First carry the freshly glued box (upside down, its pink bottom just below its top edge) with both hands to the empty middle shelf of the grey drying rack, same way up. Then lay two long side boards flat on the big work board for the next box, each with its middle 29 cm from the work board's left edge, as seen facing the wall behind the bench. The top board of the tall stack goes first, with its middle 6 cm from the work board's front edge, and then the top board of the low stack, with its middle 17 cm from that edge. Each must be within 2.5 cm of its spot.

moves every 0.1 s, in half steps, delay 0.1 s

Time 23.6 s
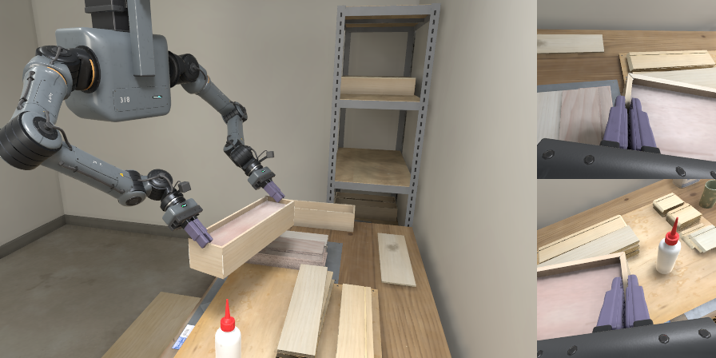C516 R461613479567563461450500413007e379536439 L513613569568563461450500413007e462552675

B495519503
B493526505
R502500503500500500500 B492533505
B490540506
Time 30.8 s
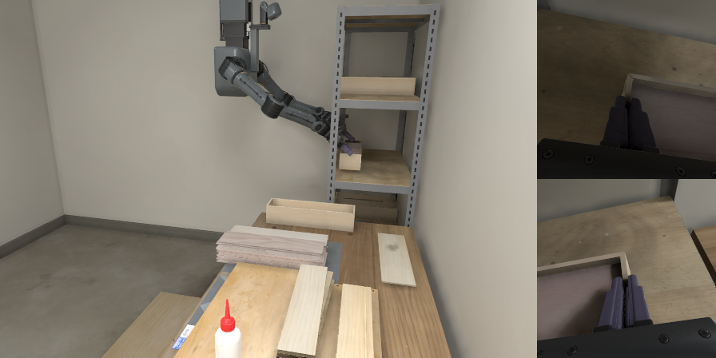C516 R621616764575564482477500403007e508547731 L645616866576563482477500403007e532558926

R548518493 L546518494
R530518495 L528520496
R516516496 L514518497
R508512498 L506512499
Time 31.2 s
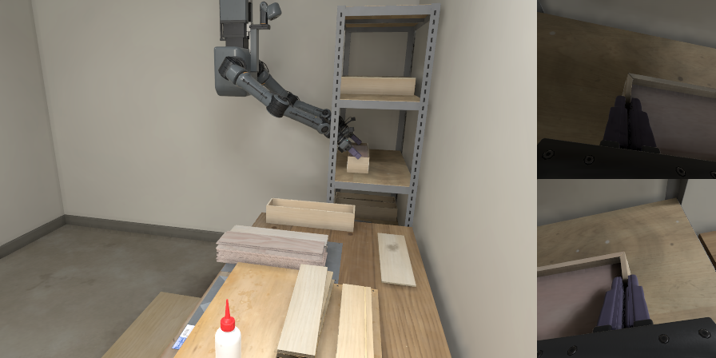C516 R629620763575563482477500403007e512548739 L652620864576562482477500403007e536557918

R502506500 L502506500
R500502500 L500502500500500500500
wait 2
R500502500500500500540 L500502500500500500540
R500500500500500500540 L500500500500500500540
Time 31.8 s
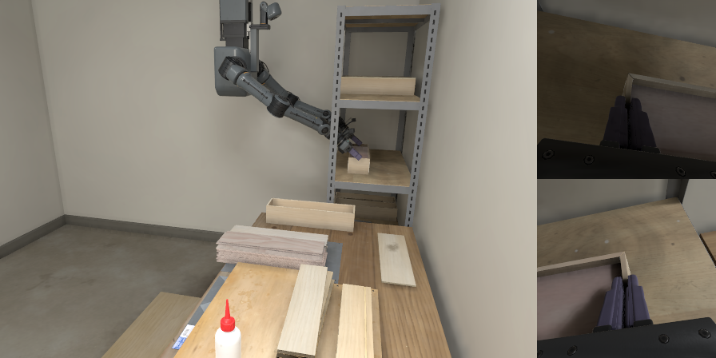C516 R629621763575563482477500403007e512548740 L653621864576563482477500403007e537558917

R500500500500500500540 L500500500500500500540
R500500500500500500540 L500500500500500500540
R500500500500500500540 L500500500500500500540
R500498500500500500540 L498498500500500500540
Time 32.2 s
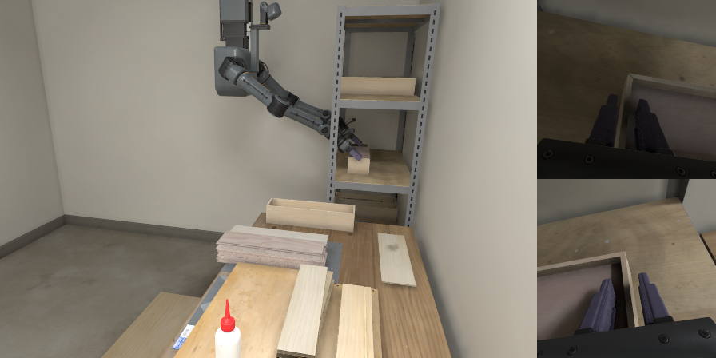C516 R629621763575563482477500403047e512548740 L653621864576563482477500403040e537558917

R494492501500500500540 L492492502500500500540
R486484501500500500540 L485484506500500500540
R470472505500500500529 L473474506500502500540e479504534
R457462510 L458464506500504500500
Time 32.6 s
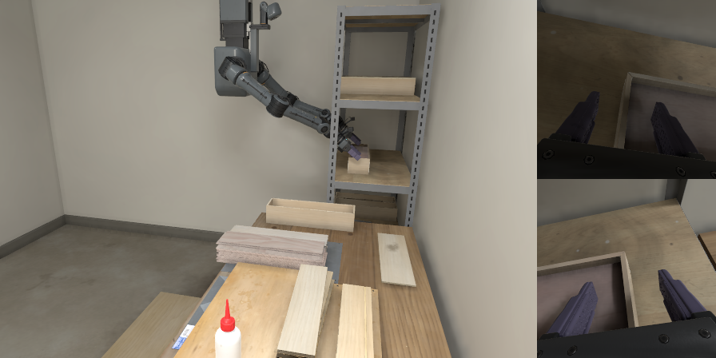C516 R627618763575563482477500403087e511547737 L650618865576562482477500403075e535558920

R442464514 L438466498502508500500
R430468516500498500500 L424474491502516501500
R418480519 L410490482500524502500
R412488518500496502500 L400500476500530502500
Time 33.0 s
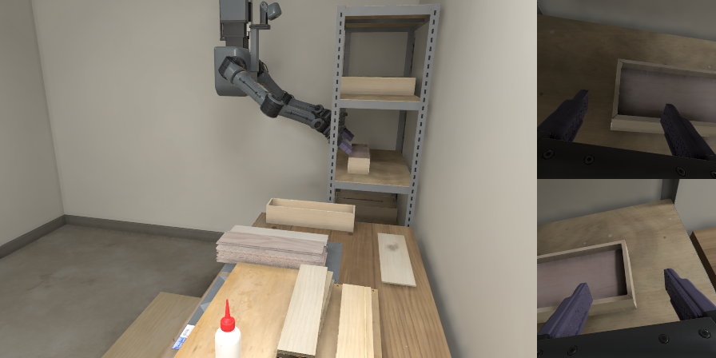C516 R610610767576563483478500402094e502546723 L633611863573563474466501406094e526557935

R408496519 L395508471502534501500
R408498517500496502500 L394510469502534501500
R408496517 L394510469501534504500
R411498514500496502500 L394512467501534504500
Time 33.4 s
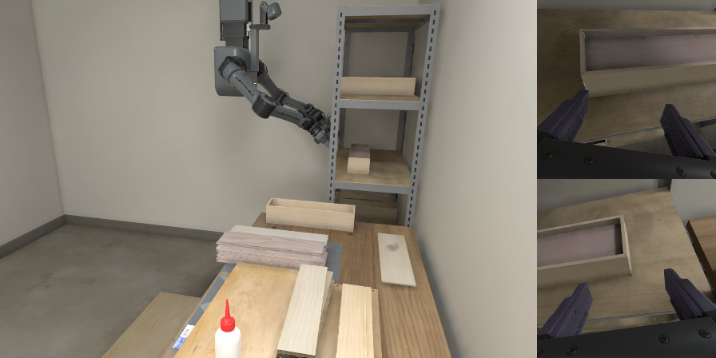C516 R590609771575564485481500402094e492545714 L609613857564565458443502418094e518553946

R421498504 L397516462500534502500
R429496488500498500500 L400518458500532502500
R442496470498496500500 L402524451502530501500
R451496458500496502500 L405528446502528501500
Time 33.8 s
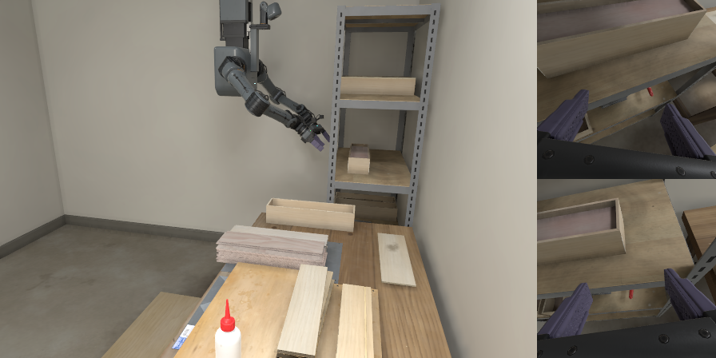C516 R575608770575565487483500401094e487542708 L589616849552566446427502432094e514551951

R458494452500498502500 L409528443500526502500
R460496450500498502500 L409530445500526502500
R460496450 L407530446500526502500
R457494448500496500500 L409530443500526502500
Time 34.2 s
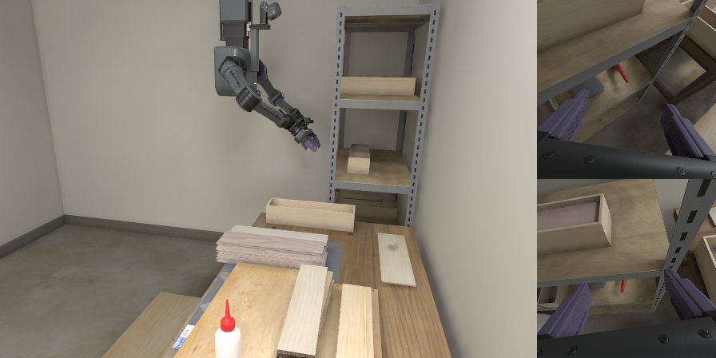C516 R564607758575566489485500401094e473534698 L566623836538567436413502450094e511556948

R457494448 L407530444502526501500
R459494448500498500500 L407530446502524501500
R460496450500498502500 L407528446500524502500
R460496450500496502500 L409528445500526502500
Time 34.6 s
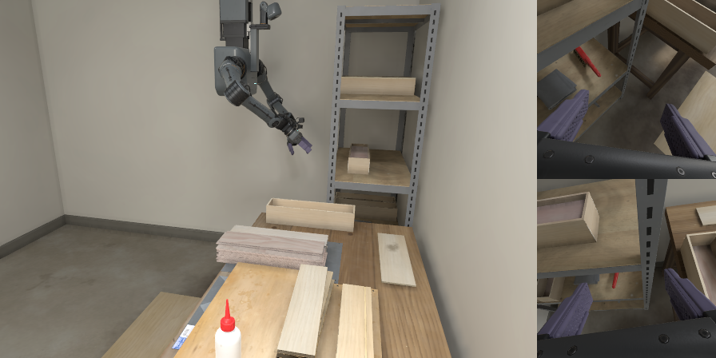C516 R555606747574566491488500401094e461527692 L545630823525568431405501468094e509562943

R459496448 L410530447502526501500e486534466
R458496450500498500500 L410530447502526501500
R461496456500498502500 L415528454500522502500
R469496462500498502500 L431522460500518502500
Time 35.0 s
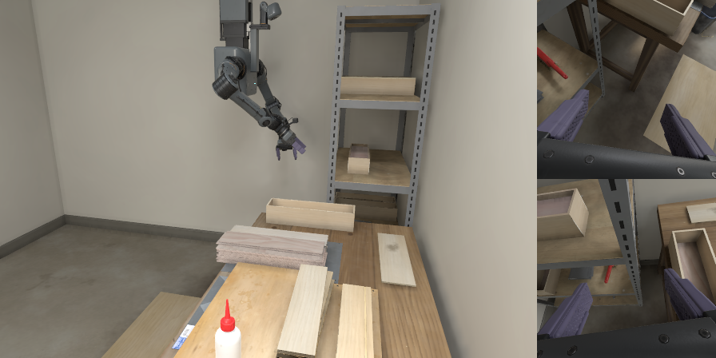C516 R546605736574567493490500401094e448519689 L526636812510569428401501486094e506569935

R480496474 L451516472500514502500
R488498482 L469510482500510500500
R494500493
L498500499
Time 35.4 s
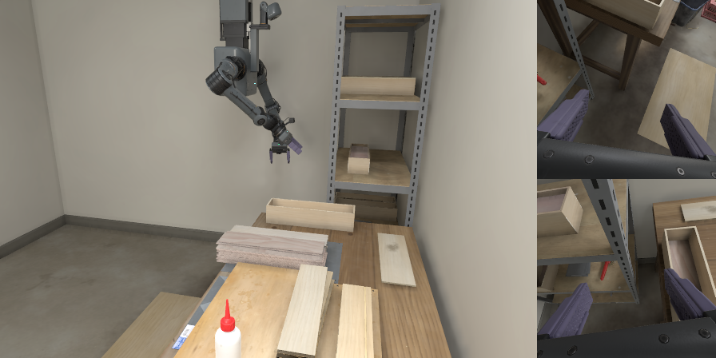C516 R542604732574567493490500400094e444516689 L518639807505569428400500494094e506572932

hold
hold
hold
B501498500
B502494499
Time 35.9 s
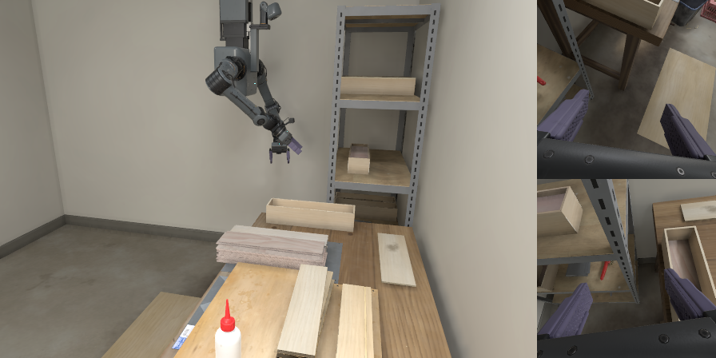C516 R542604732574567493490500400094e444516688 L518639807505569428400500494094e506572931

B504491499
B506487499
B508484499
B509480498
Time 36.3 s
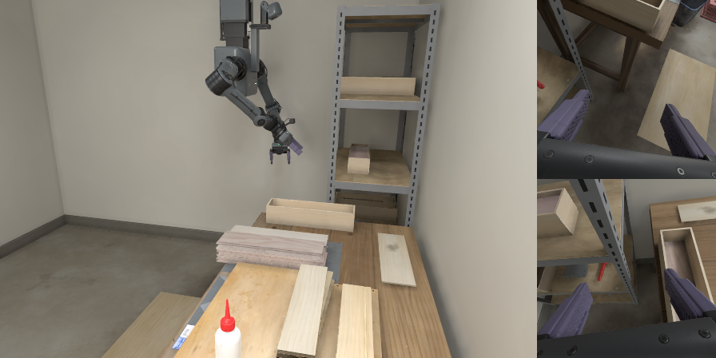C516 R543604726574567493490500401094e445516683 L519639801505569428400500494094e507572925

B510476498
R500500498 B512473497
B514470497
B515467497
